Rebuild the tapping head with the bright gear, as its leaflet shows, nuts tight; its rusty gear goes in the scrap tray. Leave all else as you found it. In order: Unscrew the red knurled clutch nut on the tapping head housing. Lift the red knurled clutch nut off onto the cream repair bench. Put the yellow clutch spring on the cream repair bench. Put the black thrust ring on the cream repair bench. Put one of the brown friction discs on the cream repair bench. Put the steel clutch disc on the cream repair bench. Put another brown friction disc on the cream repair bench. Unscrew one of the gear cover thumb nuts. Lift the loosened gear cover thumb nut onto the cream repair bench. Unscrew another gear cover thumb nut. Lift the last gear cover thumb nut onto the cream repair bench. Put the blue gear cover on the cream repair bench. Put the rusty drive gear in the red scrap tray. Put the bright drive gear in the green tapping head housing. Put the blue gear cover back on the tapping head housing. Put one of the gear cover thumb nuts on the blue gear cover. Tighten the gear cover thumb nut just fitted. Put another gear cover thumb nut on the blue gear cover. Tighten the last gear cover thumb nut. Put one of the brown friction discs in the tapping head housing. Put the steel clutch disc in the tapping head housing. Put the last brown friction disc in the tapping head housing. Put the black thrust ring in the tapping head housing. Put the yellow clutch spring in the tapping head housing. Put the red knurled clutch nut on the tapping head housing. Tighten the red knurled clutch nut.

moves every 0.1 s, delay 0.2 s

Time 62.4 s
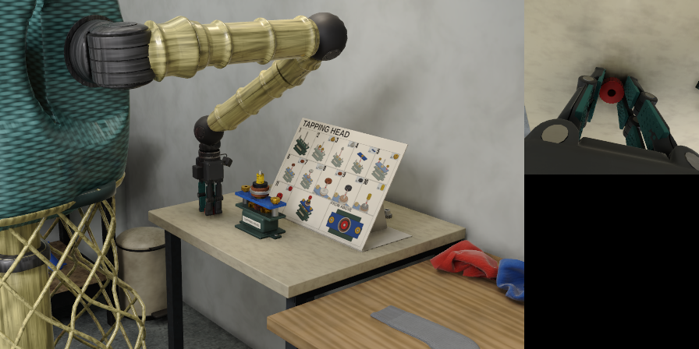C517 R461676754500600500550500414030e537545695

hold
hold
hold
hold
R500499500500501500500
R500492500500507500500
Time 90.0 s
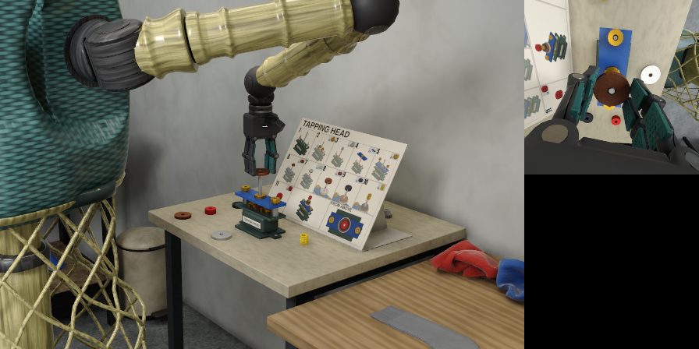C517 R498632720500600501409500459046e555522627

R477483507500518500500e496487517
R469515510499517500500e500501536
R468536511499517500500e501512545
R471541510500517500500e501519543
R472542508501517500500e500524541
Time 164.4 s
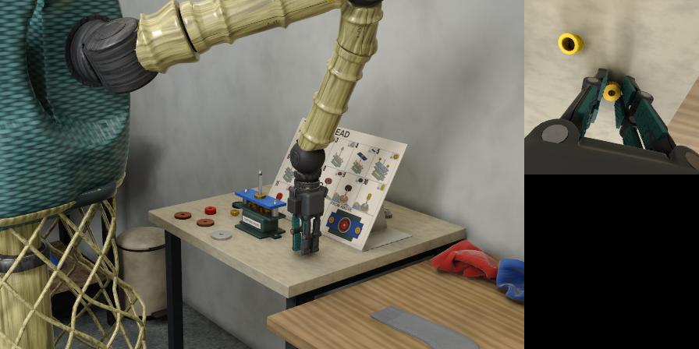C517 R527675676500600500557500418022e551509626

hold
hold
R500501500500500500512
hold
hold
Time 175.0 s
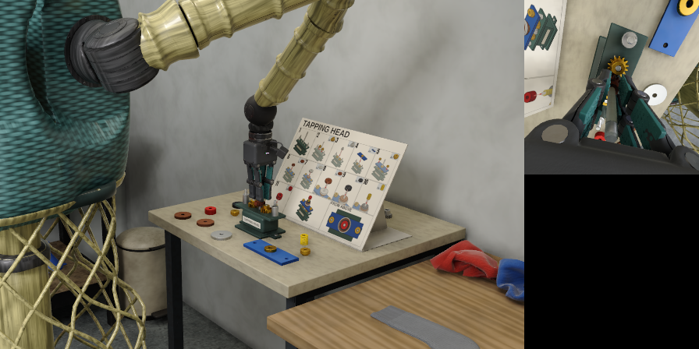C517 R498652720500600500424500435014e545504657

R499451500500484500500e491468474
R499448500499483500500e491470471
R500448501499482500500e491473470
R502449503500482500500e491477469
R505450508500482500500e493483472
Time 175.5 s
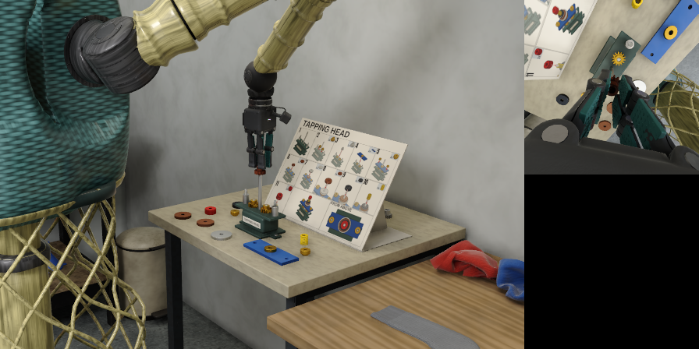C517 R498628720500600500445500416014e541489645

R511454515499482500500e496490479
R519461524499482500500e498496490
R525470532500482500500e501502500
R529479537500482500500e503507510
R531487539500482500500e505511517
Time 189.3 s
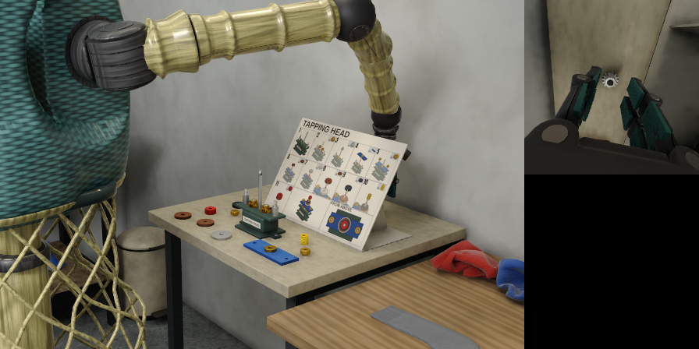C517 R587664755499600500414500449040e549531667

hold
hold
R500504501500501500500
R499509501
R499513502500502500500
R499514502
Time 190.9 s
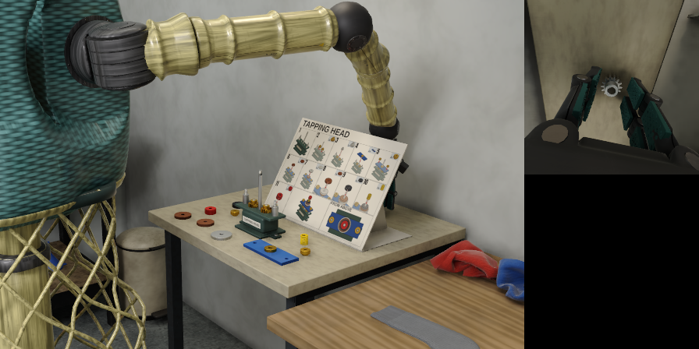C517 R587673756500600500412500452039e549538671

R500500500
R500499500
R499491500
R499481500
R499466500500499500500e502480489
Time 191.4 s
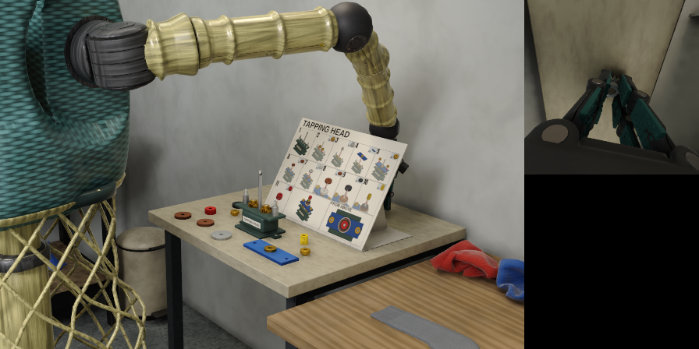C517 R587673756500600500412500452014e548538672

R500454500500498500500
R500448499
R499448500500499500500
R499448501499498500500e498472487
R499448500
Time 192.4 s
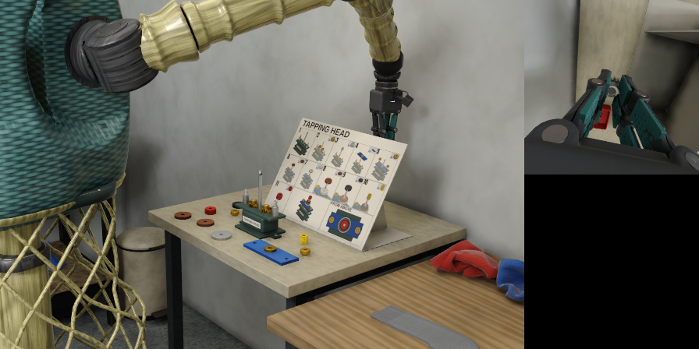C517 R587622755500600501415500447014e546508658

R473459490499498500500e492471480
R463469487
R456478486
R453487484500499501500
R451493483500498501500e493481480
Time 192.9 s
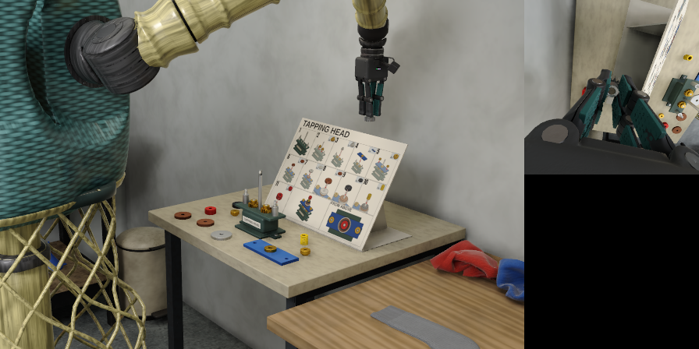C517 R573601750501600500416501445014e542492647

R451497482499498501500e493484483
R451498483e492484487
R450499484500499501500e491484488
R449499484500498501500e491484489
R449499482e490485491
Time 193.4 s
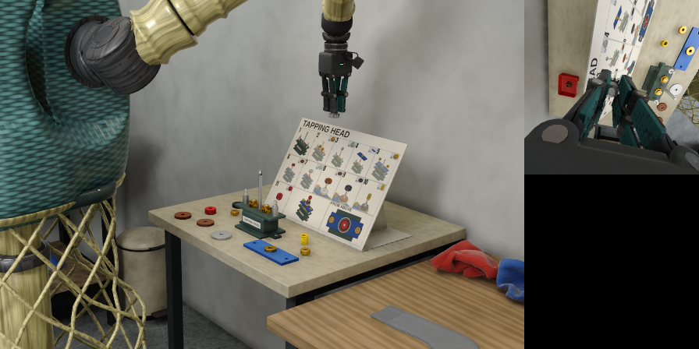C517 R547597741501600500418501443014e537480638

R451499482499499500500e490485493
R451500483499498500500
R450501484500498501500
R451507484e491488502
R453513484500499501500e493492508
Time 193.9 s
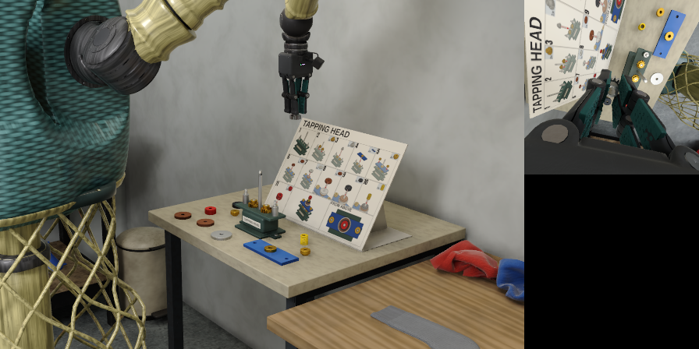C517 R519597731501600500420501440014e531471633

R458524485e494496518
R466534488e496500528
R477542493e500508534
R487544497500499500500e503513536
R495535498
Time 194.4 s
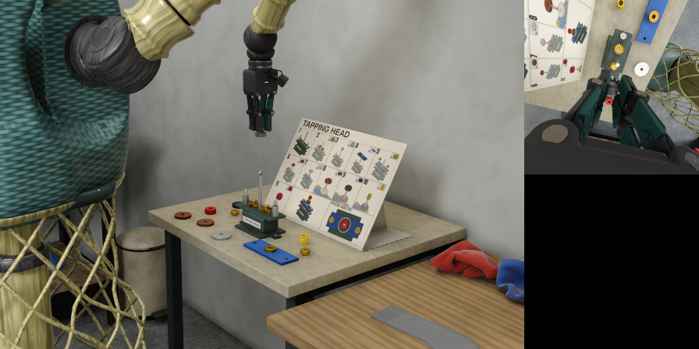C517 R497609724500600500420500439014e526466641

R499523499
R499510499
R499502500
R500499501500500500500
hold
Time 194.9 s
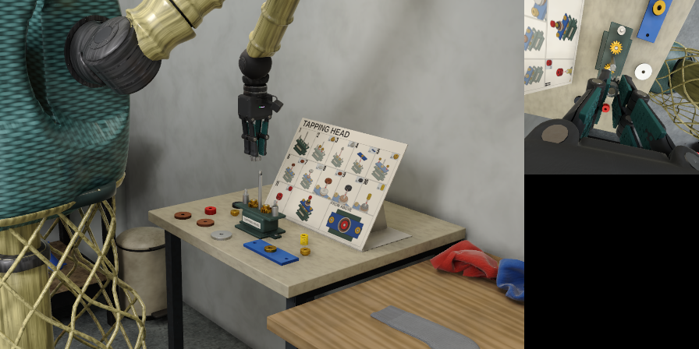C517 R495623723500600500421500439014e528471654

R500500499
R503503496500499500500
R507506493500497500500
R508509492500497500500
R507511493500498500500
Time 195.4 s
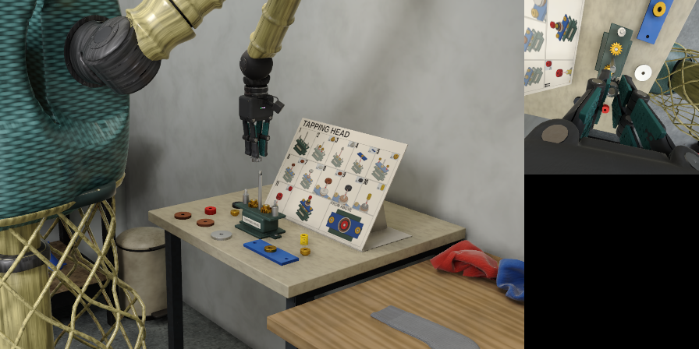C517 R496624722500600500422500438014e528472654

R504510497e505507501
R501507500
R499506500
R499506500
hold
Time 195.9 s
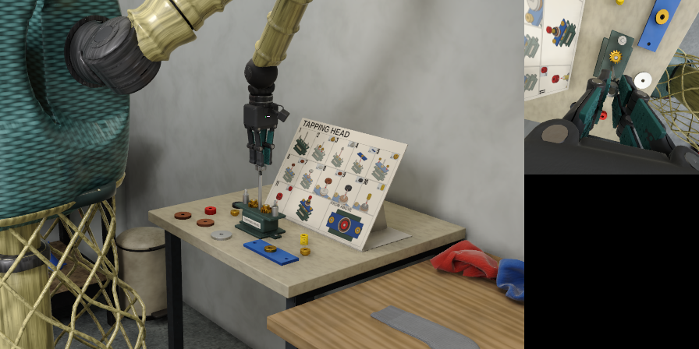C517 R499629720500600500423500436014e531475654

hold
hold
R499501499502500497500
R497504498503500496500
R497507499502500497500
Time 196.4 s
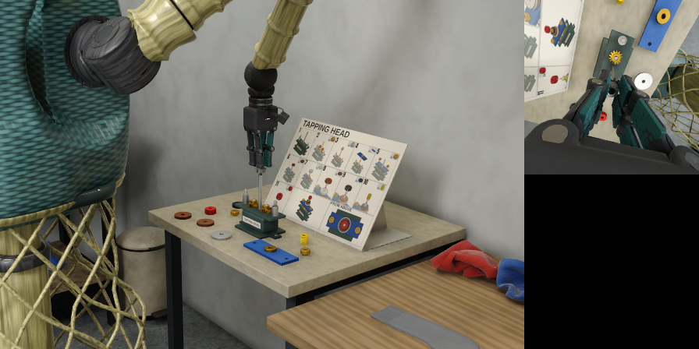C517 R498631719500600501423501436014e531476655

R499510499
R500516500498500503500
R501520501496500505500
R501522501
R500521500e506517513
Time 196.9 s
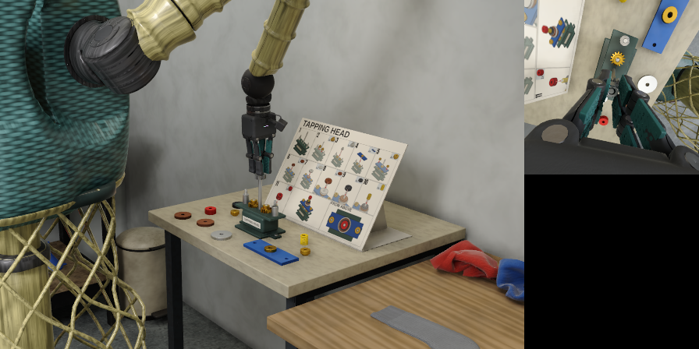C517 R498637719502600502423502436014e529476661

R500521500e505516514
R500522500e504516515
R500521500e504516513
R500518500
R500513500
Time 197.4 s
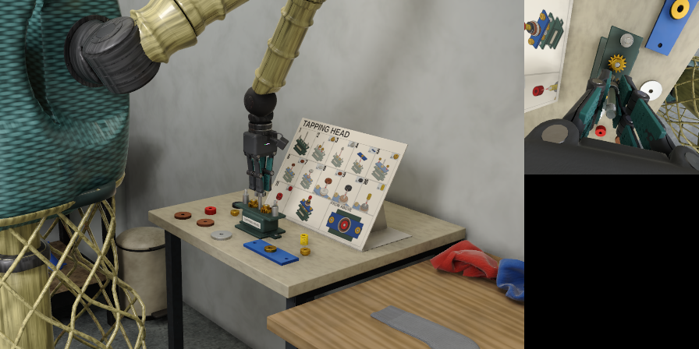C517 R498649720500600500423500436014e533486668

R500508500
R500506500
R500506500
R500505500
R500504500
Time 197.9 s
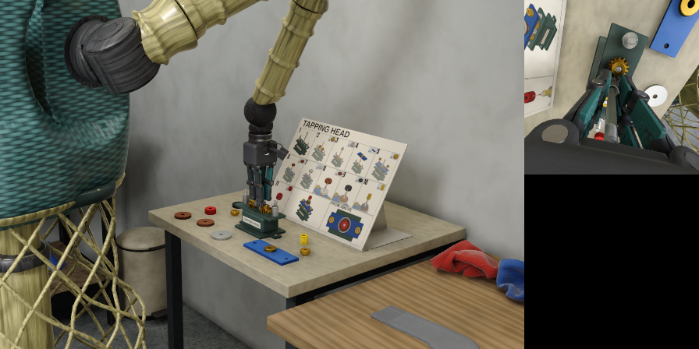C517 R498655720500600500423500436014e534491673

R500503500
R500501500
hold
hold
R500500500500500500514
hold
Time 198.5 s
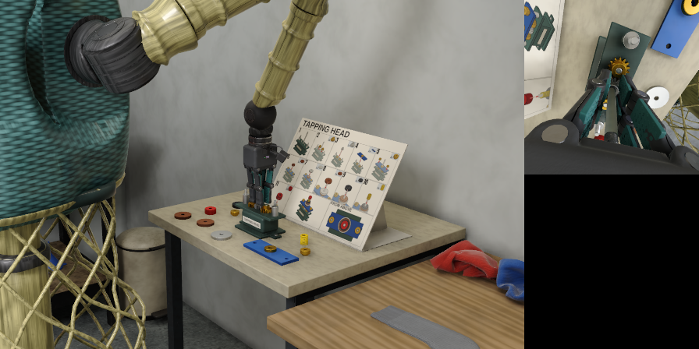C517 R498656720500600500423500436014e534493674

hold
hold
R500495500
R499486500
R499472500e495479484
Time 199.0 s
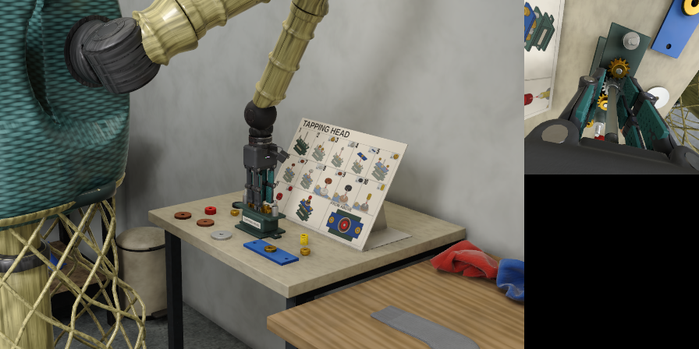C517 R498656720500600500423500436028e534493674

R499458500500501500500e493470473
R500455495500501500540e493468467
R501462487500501500540e495473465
R503482475499501500540e500485469
R506507463499501501534
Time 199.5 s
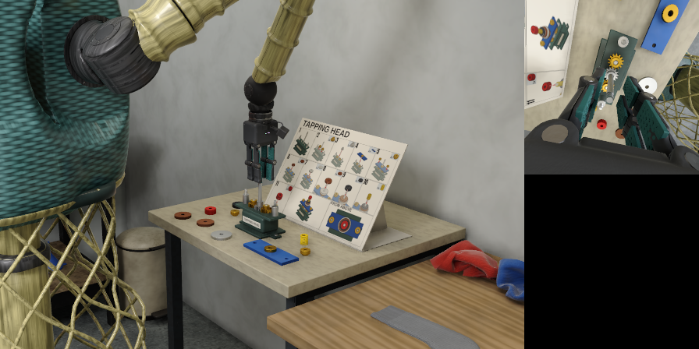C517 R499638718500600501423501437033e531480663

R508523456
R508527453500501500500e516516480
R507528454e520523475
R506530456e523530471
R506534460499501500500e524537471
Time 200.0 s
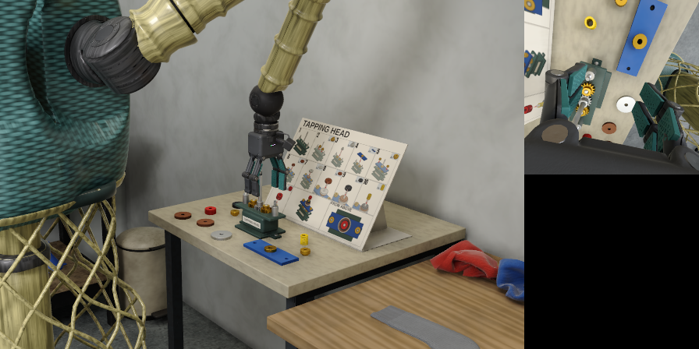C517 R502644696500600501422500438076e536480648

R505539466e524543474
R504537476500501499500e520541482
R502528488e513532493
R499516496e507521498
R499506500e503509500
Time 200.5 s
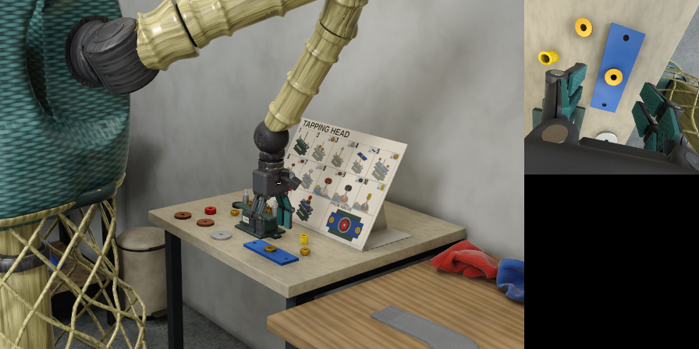C517 R505664678500600501421500439076e548501634

Re500502501
hold
hold
Re502504492
R499500500e505513479
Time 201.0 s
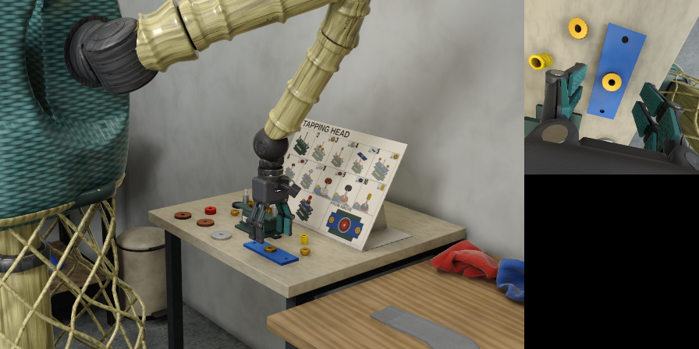C517 R505666678500600501421501439076e550506633

Re507519470
Re507521466
Re506521466
Re504524468
Re503524469
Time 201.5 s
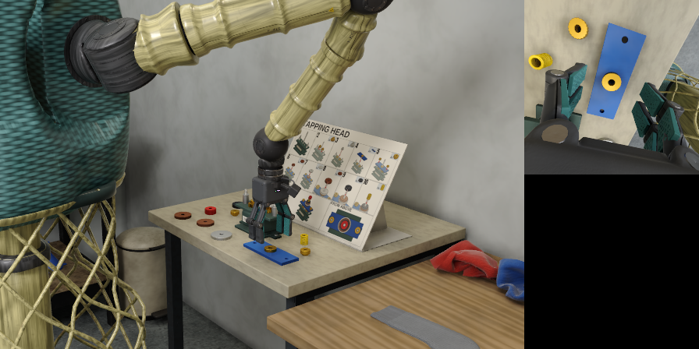C517 R505666678500600501421501439076e553513622

Re502525469
Re501526470
R499500500e500526472
Re499525474
Re498525475
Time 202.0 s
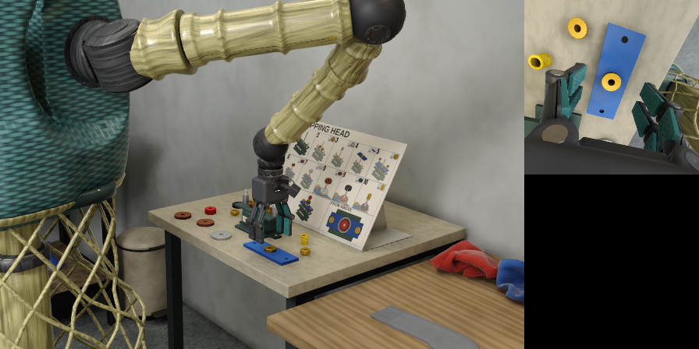C517 R505666678500600500421501439076e554526605

Re497525477
Re497522480
R500500500500500501500e496522480
Re496521480
R499500500500500500500e496521483
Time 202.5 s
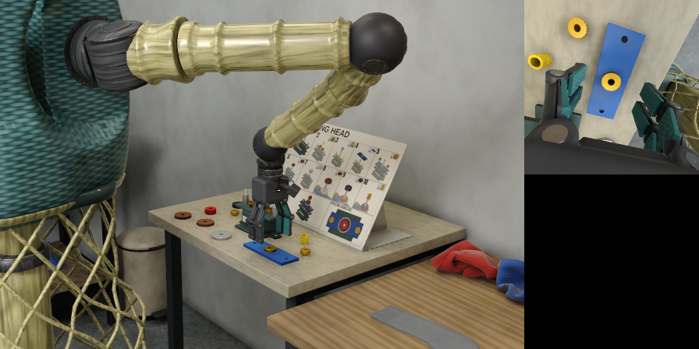C517 R505666678500600500421500439076e553539592

Re496520485
hold
hold
hold
hold
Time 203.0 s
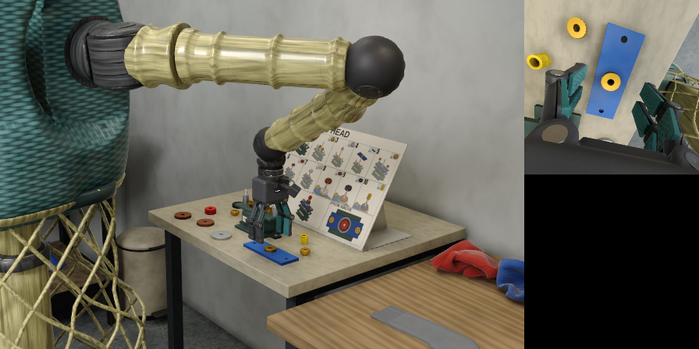C517 R505666678500600500421500439076e551549584

hold
hold
hold
R500506501
R500513501
R500518500
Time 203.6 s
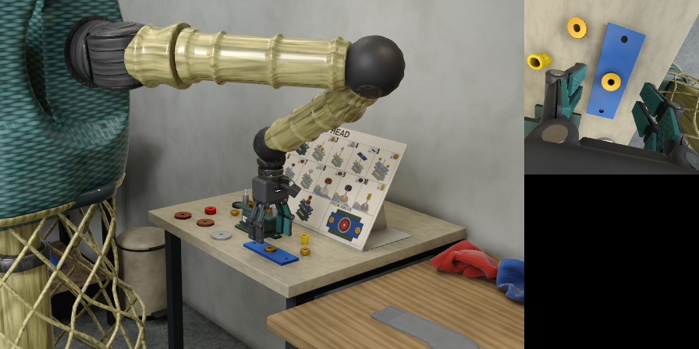C517 R505667678500600500421500439076e551549584

R500518500
R500514500
R500509501
hold
R499501500
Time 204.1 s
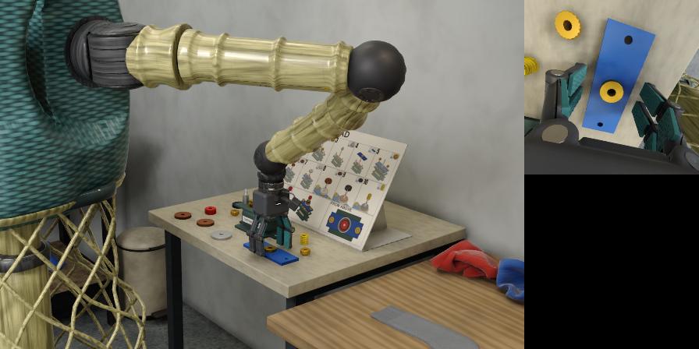C517 R505675678500600500421500439076e553551589

hold
hold
R500499500
R500498500500500500460
R500499500500500500460
R499499500500500500460
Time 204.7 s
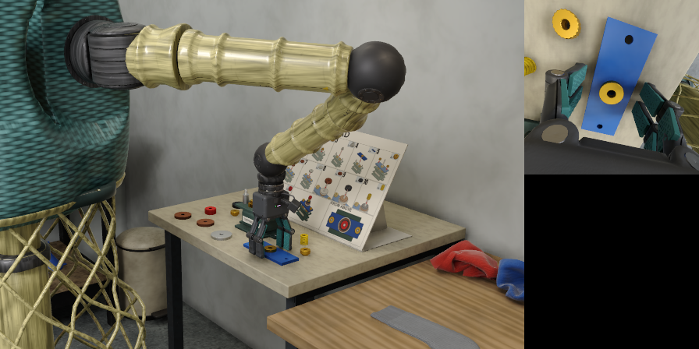C517 R505676678500600500421500439076e553552589

R499500501500500500460
R500498501500500500490
R500491500500500500490
R499480500500500500490e496496488
R499465500
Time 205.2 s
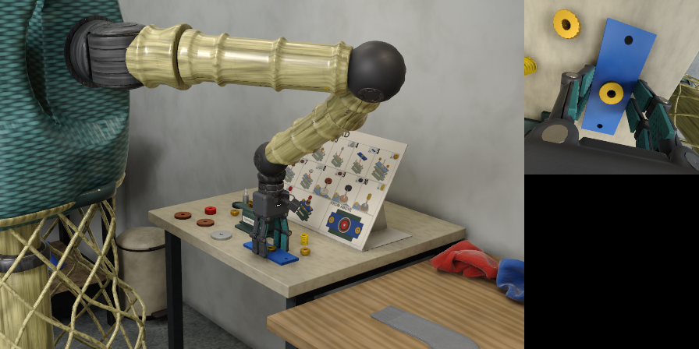C517 R505676678500600500421500439055e553552589

R499453501
R498447502
R498446505e493484483
R498449513
R497453522
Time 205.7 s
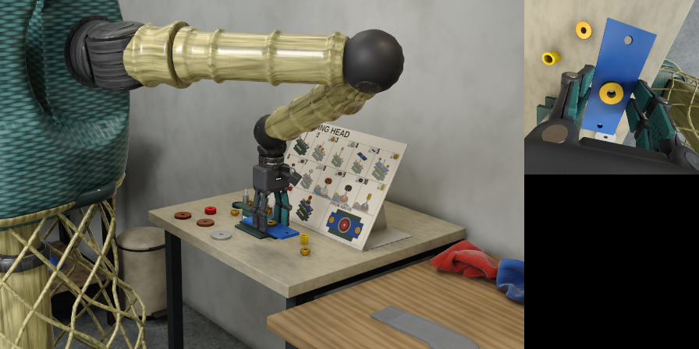C517 R505656678500600501421500439055e549545579

R495460533
R492468542e512478547
R491478548e513480555
R491486550e510483561
R491490551e508486559
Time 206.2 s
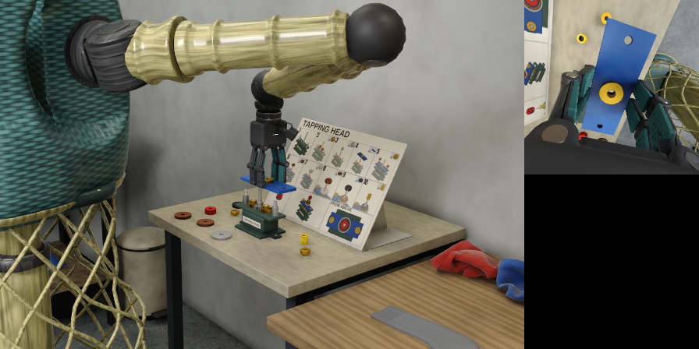C517 R503632692500600500421500439055e552533590

R492493549e504490556
R494498537e502495541
R496503522
R498503509
hold
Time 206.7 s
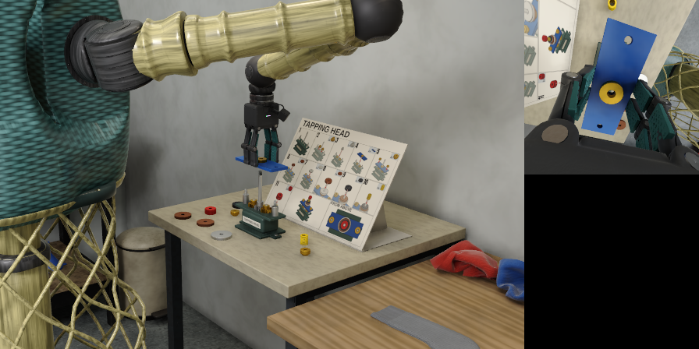C517 R499628717500600499421499439055e556527620

R500499500
hold
hold
hold
R500504499
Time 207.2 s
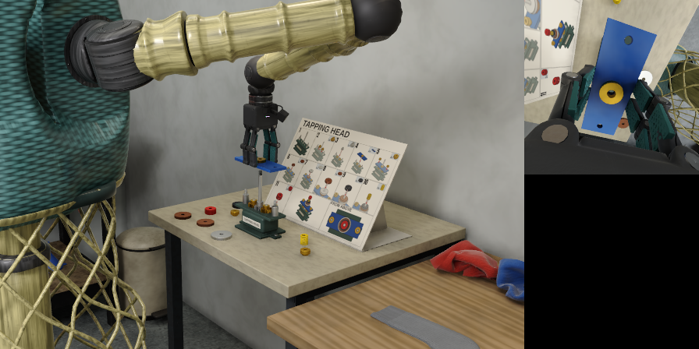C517 R498629720500600500421500439055e556527623

R500508499
R500509500
R500508500
R499507500
R499505500
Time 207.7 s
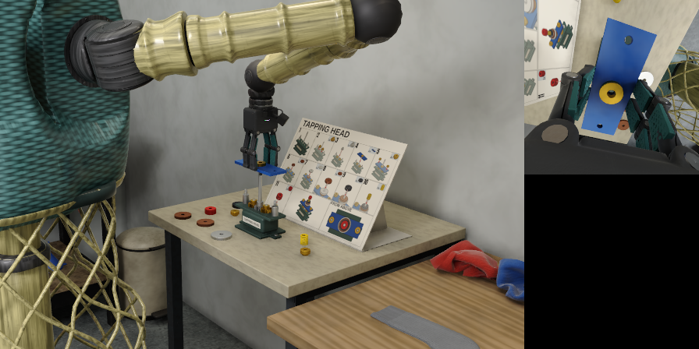C517 R499632720500600500421500439055e556528624

R499503500
hold
hold
hold
R499500499502500497500
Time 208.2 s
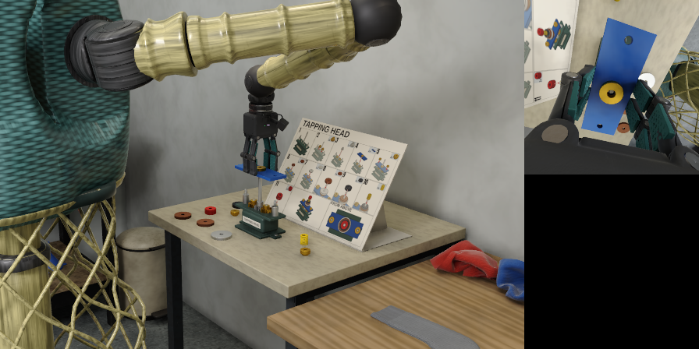C517 R498635720500600500421500439055e556529625

R498502499503500495500e501504498
R498506499502500497500
R498511499
R499515500498500503500
R500519501497500505500
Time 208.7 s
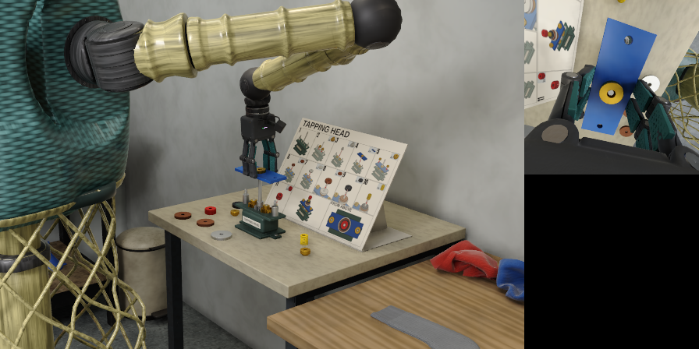C517 R498637719505600504421506439055e556530625

R500522501498500503500
R500522500
R499518500500500500500e501512505
R499513500e501509503
R500510500e500507503
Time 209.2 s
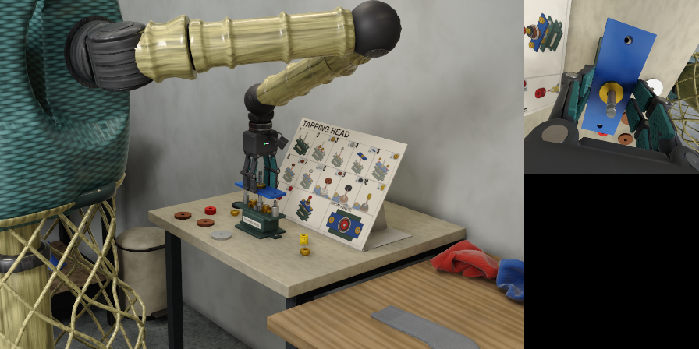C517 R498648720500600500421500439055e557535629

R500509500e500507502
R499508500
R499507500
R499505500
R500502500
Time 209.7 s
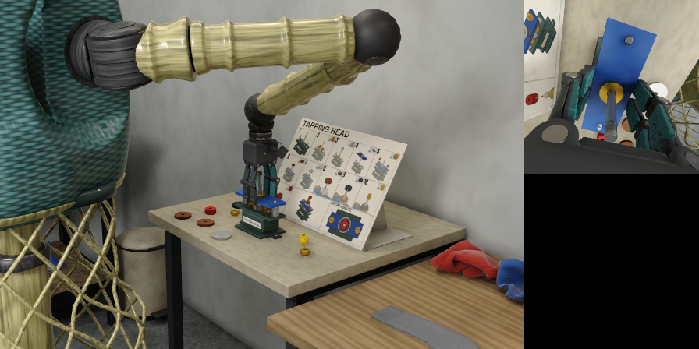C517 R498654720500600501421500439055e557540630

hold
hold
R500502500500500500512
hold
hold
hold
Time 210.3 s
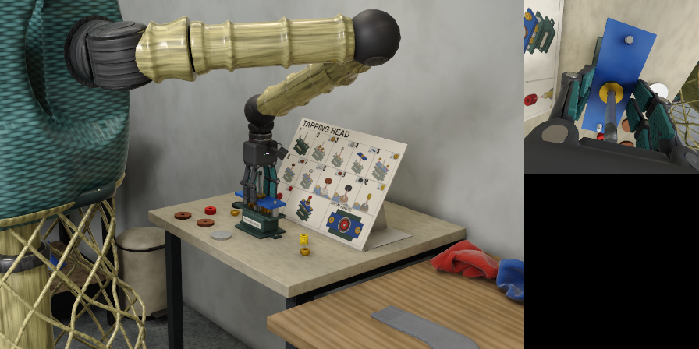C517 R498654720500600500421500439058e557540631

R499495500500497500500
R499486500500492500500
R500472500500485500500e498482494
R500458500500480500500e497476489
R501451497500477500478e496473483
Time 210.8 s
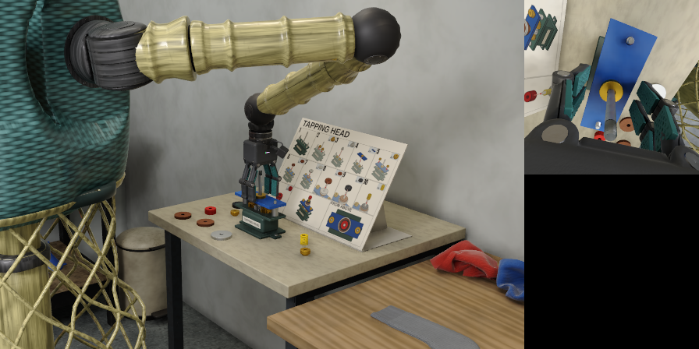C517 R498652720500600501425500434068e557538630

R505452491499476500500e496475475
R512469480499476500500e497486463
R522496467500476500500e497501451
R527516459500476500500e496513447
R527525459499476500500e495518451
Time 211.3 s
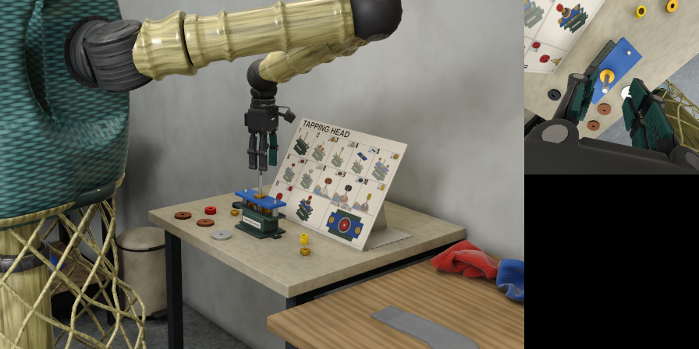C517 R501630715500600500459500409046e555526617

R525529461499476500500
R524530463500476500500
R523530463500476499500
R523533464499476499500e491517463
R521536467499476500500
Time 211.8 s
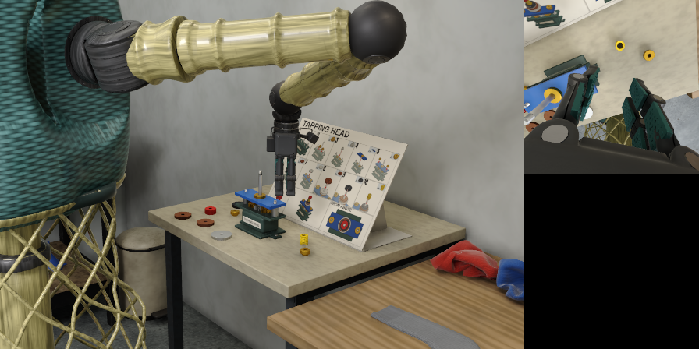C517 R516643693499600501504501400046e552534590

R518540472500476500500
R513536480500478499500
R506527490500482499500
R502517497500489499500
Re501503501
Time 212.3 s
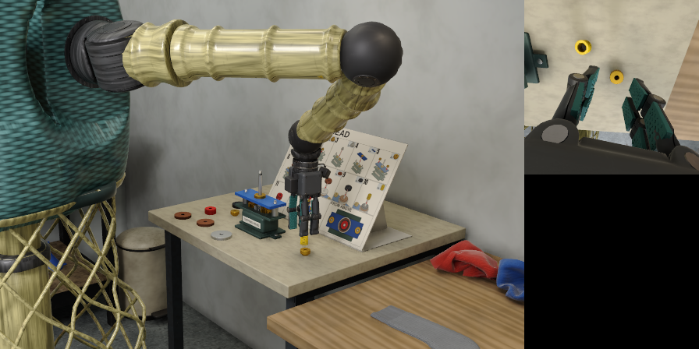C517 R527663677499600500547500412046e548542576

R500500500500499500500
hold
hold
R499506501
R499511501
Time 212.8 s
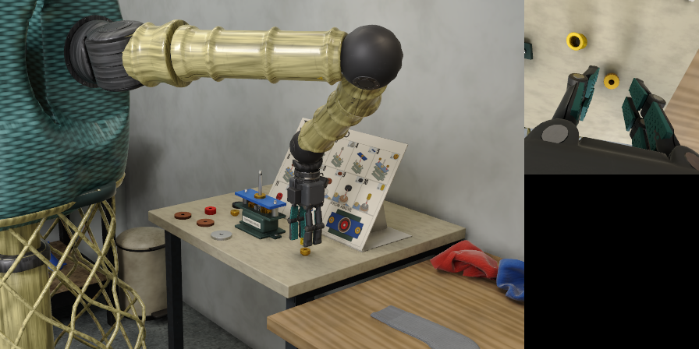C517 R527667675500600500556500417046e549543577

R500515500
R501515500
R500512501
R499508501
R500504500
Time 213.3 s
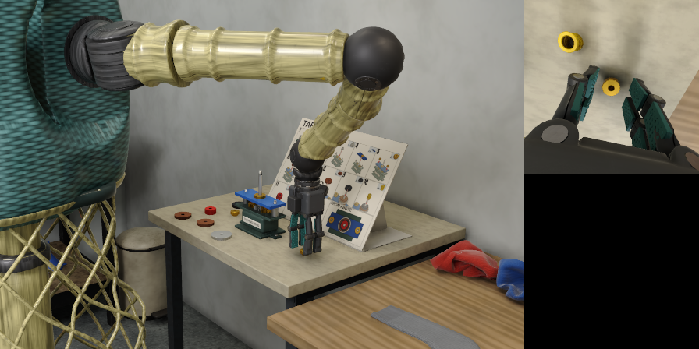C517 R527674676500600500556500417046e550545581

hold
hold
hold
R499499501
R498499501500500500460
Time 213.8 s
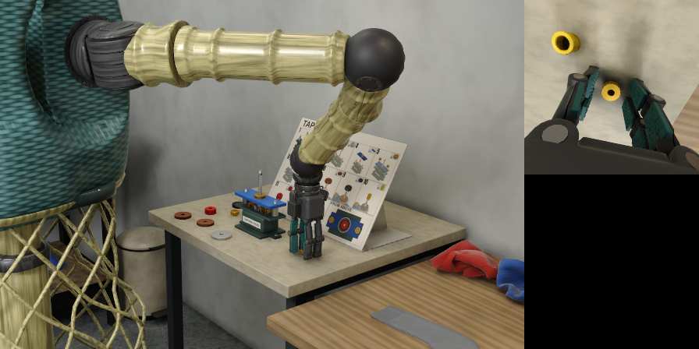C517 R528676676500600500556500417046e551545583

R498499500500500500460
R499499500500500500460e499503496
R500499500500500500468
R500500500
hold
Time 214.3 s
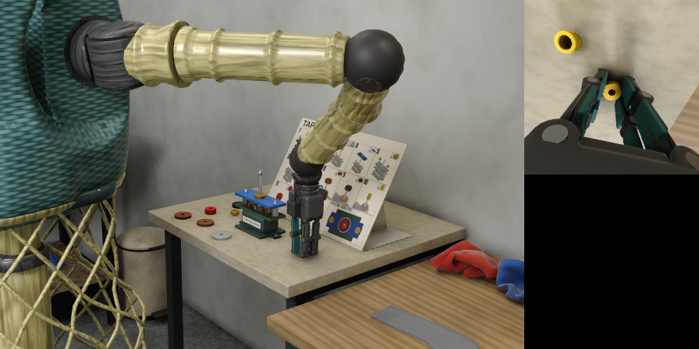C517 R527676676499600500556500417022e551546582

R499498501500499500500
R498491502500493500500
R497483504500485500500
R491474514500477500500
R485467524499471500500e506481519
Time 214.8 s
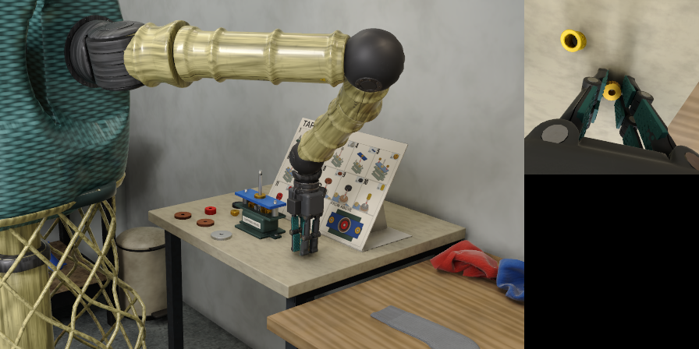C517 R527674676499600500560501420022e550545582

R482465531499469499500e507481530
R480466534500469500500e507478533
R479466533500469501500e506476534
R479466532500469501500e504475536
R480467532500469500500e503475535
